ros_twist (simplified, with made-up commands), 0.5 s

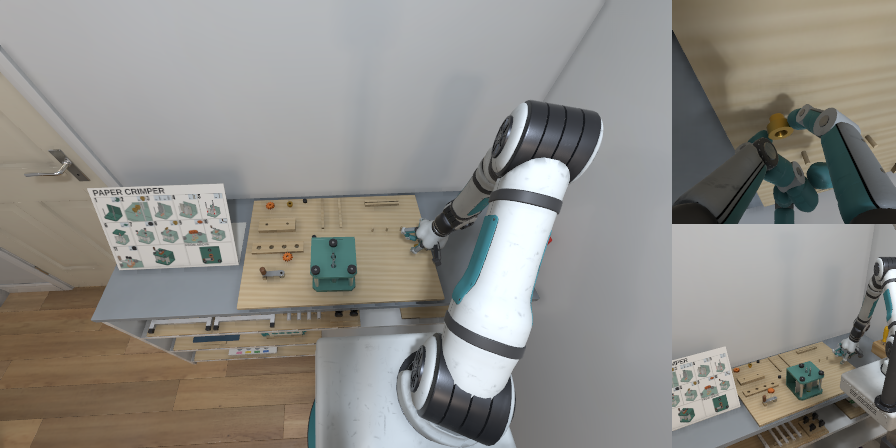R 530 -129 59, 21 20 -96, 84 47 28, 39, tips 0 28 100, 18 -5 149, 16 22 108, -16 22 109, -19 -5 149. Base. Camera 16 182 905, 59 -3 -81, -5 -100 0

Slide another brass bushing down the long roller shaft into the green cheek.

twist: {linear: {x: -0.003, y: -0.002, z: -0.015}, angular: {x: 0.10, y: -0.46, z: 0.14}}
gripper: {position: 0.039}
thumb: {thumb_x: 0.000, thumb_y: 0.000, thumb_z: 0.000}
index: {index_x: 0.000, index_y: 0.000, index_z: 0.000}
middle: {middle_x: 0.000, middle_y: 0.000, middle_z: 0.000}
ring: {ring_x: 0.000, ring_y: 0.000, ring_z: 0.000}
little: {little_x: 0.000, little_y: 0.000, little_z: 0.000}
cmd_vel: {linear: {x: 0.000, y: 0.000}, angular: {z: 0.000}}
